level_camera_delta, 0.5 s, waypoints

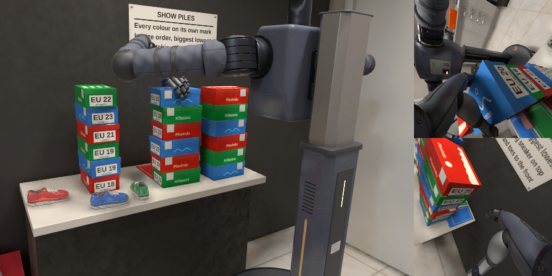R 277 143 1538, 5 99 11, -93 0 38, 96, tips 15 -25 116, 21 118 116, 4 120 117, -12 119 113, -27 112 96. L -123 135 1314, 40 82 40, -59 -11 80, 96, tips 14 17 120, 21 -112 120, 4 -108 124, -12 -108 121, -28 -104 103. Base. Camera 508, 1 23 97, 100 -4 0

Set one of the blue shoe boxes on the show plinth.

R500500500t500500500i500500500m500500500r500500500l499502498 L497479444499476499499t499490503i500507503m500509502r500508502l500499500 B500500500
